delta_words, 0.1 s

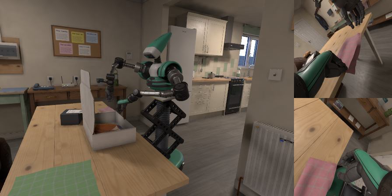R -332 338 1430, 16 96 -22, -42 27 87, 29, tips 15 25 124, 21 69 125, 4 68 125, -13 69 122, -28 71 109. L -199 386 1242, -23 97 6, 95 23 -23, 0, tips 13 -49 123, 22 -50 126, 4 -48 126, -13 -47 122, -28 -49 109. Base. Camera 1205, 1 21 98, 100 -3 0

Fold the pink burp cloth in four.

R away 1 ccw 1 open 1t500498500i500502500m500503500r500503500l500503500 L right 0 open 1t507466480i496523488m502513493l500500500 B500500500
